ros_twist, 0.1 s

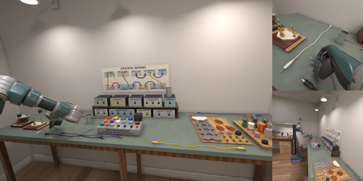R 456 43 24, -7 44 -90, 98 17 1, 1, tips 19 34 106, 21 55 108, 6 45 62, -10 43 56, -22 42 51. Base. Camera -394 -911 529, 95 21 -21, 21 -98 -6

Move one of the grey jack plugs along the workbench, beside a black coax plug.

twist: {linear: {x: 0.000, y: 0.000, z: 0.000}, angular: {x: 0.00, y: 0.00, z: 0.00}}
gripper: {position: 0.000}
thumb: {thumb_x: 0.000, thumb_y: 0.000, thumb_z: 0.000}
index: {index_x: 0.000, index_y: 0.000, index_z: 0.000}
middle: {middle_x: 0.000, middle_y: 0.000, middle_z: 0.000}
ring: {ring_x: 0.000, ring_y: 0.000, ring_z: 0.000}
little: {little_x: 0.000, little_y: 0.000, little_z: 0.000}
cmd_vel: {linear: {x: 0.000, y: 0.000}, angular: {z: 0.00}}
